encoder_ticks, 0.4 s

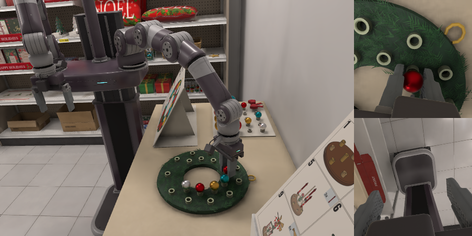R joints -29 10 25 111 0 35 29, 349 -28 262, 0 0 -100, 0 -100 0, 94. L joints 45 76 11 48 0 45 80, 433 566 42, 0 0 -100, 82 58 -1, 28. Torso joints 819. Base. Camera 1136 501 616, -88 -12 -46, -9 99 -8
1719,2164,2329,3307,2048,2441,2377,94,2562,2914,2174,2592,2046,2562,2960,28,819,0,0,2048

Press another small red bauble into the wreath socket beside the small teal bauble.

1719,2164,2328,3307,2048,2441,2377,94,2561,2914,2175,2593,2046,2561,2961,40,819,0,0,2048
